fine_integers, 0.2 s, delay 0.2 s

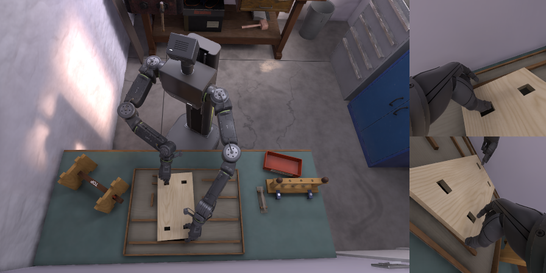R 534 138 67, 14 -20 -97, 83 56 0, 34, tips 12 7 105, 13 72 106, 6 36 62, -8 33 55, -18 33 50. L 729 390 65, 26 -40 -88, -84 -55 0, 35, tips 13 -6 105, 13 -71 105, 5 -37 62, -9 -33 56, -18 -33 50. Base. Camera 742 442 1306, -39 -17 -90, -49 87 5
53359,13836,6723,13752,25748,-1698,3437,1244,710,10452,1293,7188,10568,558,3626,6234,-807,3345,5507,-1806,3283,5004,72926,38998,6503,24945,-13530,6373,3486,1253,-647,10482,1304,-7131,10530,516,-3656,6234,-851,-3345,5587,-1766,-3307,5025,0,0,0

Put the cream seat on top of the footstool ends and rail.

53262,14186,6535,13637,25710,-1783,3405,1248,702,10452,1248,7180,10563,556,3623,6239,-808,3346,5486,-1792,3284,5014,72968,39360,6377,25109,-13376,6289,3452,1259,-655,10484,1305,-7063,10528,515,-3651,6238,-857,-3385,5544,-1737,-3311,5035,11,-16,4
